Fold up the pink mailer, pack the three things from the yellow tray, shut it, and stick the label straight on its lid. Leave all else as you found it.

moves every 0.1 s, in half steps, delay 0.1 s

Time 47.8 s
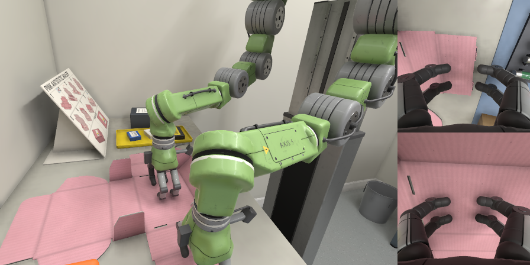C523 R478602375499600499545500411043t518471631i518530630m482529631r482470631e528530434 L504598314495599512539513409044t518530631i518470630m482470631r482530631e568532353

L498524499
L498526499500500500500
L496518505
L496508511
Rt501496502m500500501 L494508517
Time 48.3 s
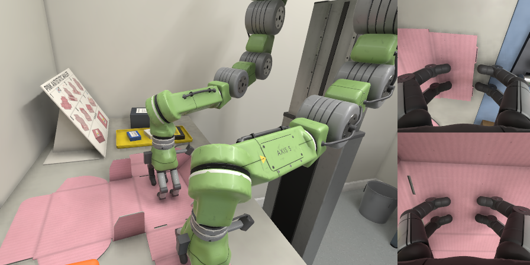C523 R478602375499600499545500411043t518471631i518530630m482529631r482470631e528529434 L503602314495599512539514409044t518530630i518470630m482470631r482529630e567534353

L494508517
L496506513t500499501
Rm500501500 L496506511
Rt500497502 L497502510
L498494508t500497500i500505499m500505499r500494499
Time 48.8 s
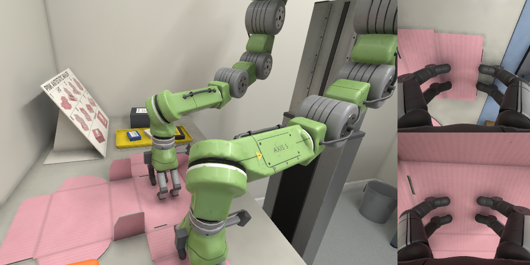C523 R478602375499600499545500411044t519470630i518530630m482528630r482470630e528530434 L503601316495599512539513409046t518532631i518470630m482470631r482532631e567534354

L498486508t500496499i500506498m500506498r500493498
Rm500502501 L498480508504500501500
Rt499497503i500507505 L494476511508500502500
L493472515510500503500i500501500
L492468518509500505500
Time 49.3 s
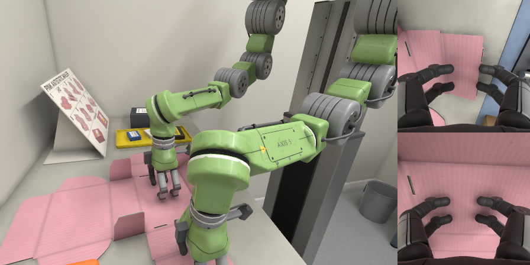C523 R478602375499600499545500411044t518470631i518530630m482529630r482470630e528530434 L502596317493599516539517409041t518533632i518476629m482476629r482532631e567531354

L491468522509500505500t500495498
L489470528511500504500
Rm500502501 L486472531511500504500t500496499
L485476535513500504500
Rm500503501 L484480537515500505500r500495500
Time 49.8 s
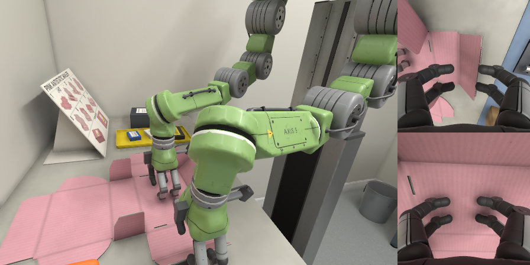C523 R478602375499600499545500411044t518470631i518530630m482529630r482471630e528529434 L500587322489597523538525411038t518530629i518476629m482476629r482529629e568528354

L492488518t500496500r500495500
Ri500507505 L506496489i500499501m500499501r500497501
L514508463498500499500t500499501i500498501m500498501r500500501
L518520451494500498500t500502501i500495502m500495502r500504502
Rr500500502 L517542459493500496500t500503501i500495501r500504501
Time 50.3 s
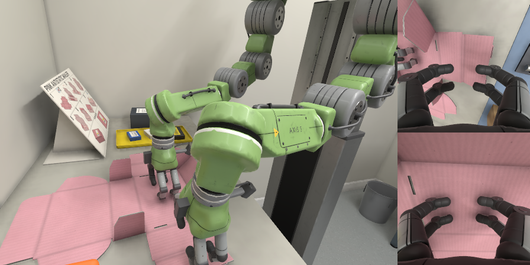C523 R478602376499600499545500411044t518471631i518530630m482530630r482471630e528529434 L502587318489596526538528412037t518527630i518474630m482474630r482526630e568527351

Rt500497502 L513558473492500498500
L506562489m500498500
Rr500500502 L500554500498500499500
Ri500506505m500501501 L497536503
Rt501497503m500501502
